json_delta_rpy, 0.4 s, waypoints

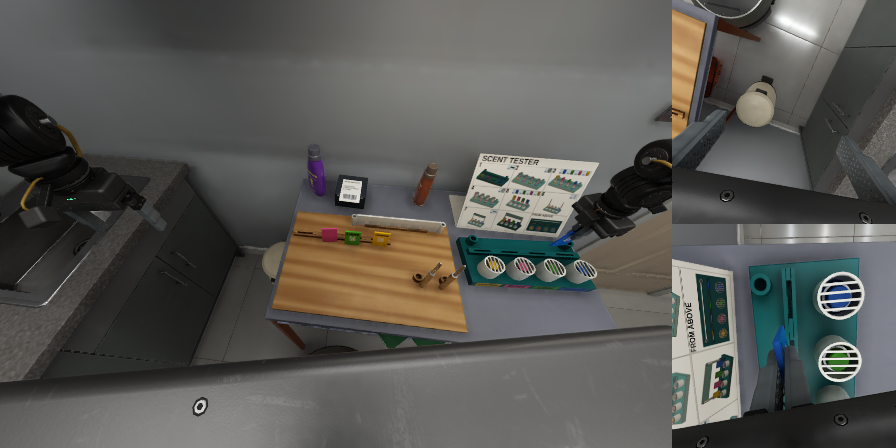R 423 -736 154, 1 -17 -99, -100 -3 0, 4. L 414 394 338, 0 0 -100, 4 100 0, 110. Base. Camera 122 -6 712, 57 -4 -82, -8 -100 0

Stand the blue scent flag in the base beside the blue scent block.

{"right": {"position": {"x": -14.3, "y": -54.2, "z": -13.8}, "rotation": {"roll": -0.6, "pitch": 0.0, "yaw": -9.0}, "grip": 0.00}, "left": {"position": {"x": 0.3, "y": 0.1, "z": -0.1}}}
